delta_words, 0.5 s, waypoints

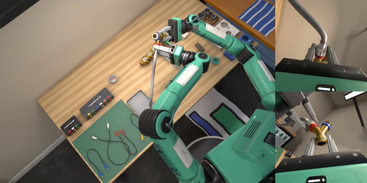R 3 993 654, -75 -35 -56, -4 -83 56, 33. L -16 982 579, -91 6 42, -9 -100 -4, 33. Camera 2332, -10 93 36, 99 11 0

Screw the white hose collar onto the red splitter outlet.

R left 1 down 2 tipaway 0 close 33 L right 2 up 2 tipaway 1 tipleft 7 close 8
